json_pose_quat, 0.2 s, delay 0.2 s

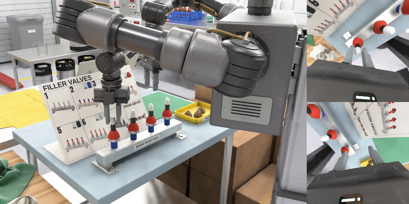R 447 -212 209, 0 0 -100, 75 -66 0, 62. L 481 58 162, 1 0 -100, -97 -25 -1, 26. Base. Camera -2 928 615, 34 -87 -36, -93 -36 0
{"right": {"position": [0.447, -0.212, 0.209], "rotation": [0.002, -0.911, -0.412, 0.001], "gripper": 0.062}, "left": {"position": [0.481, 0.058, 0.162], "rotation": [0.003, -0.792, 0.611, -0.001], "gripper": 0.026}, "base": [0.000, 0.000, 0.000]}

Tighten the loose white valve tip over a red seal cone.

{"right": {"position": [0.447, -0.211, 0.209]}, "left": {"rotation": [0.002, -0.481, 0.877, -0.002], "gripper": 0.011}}
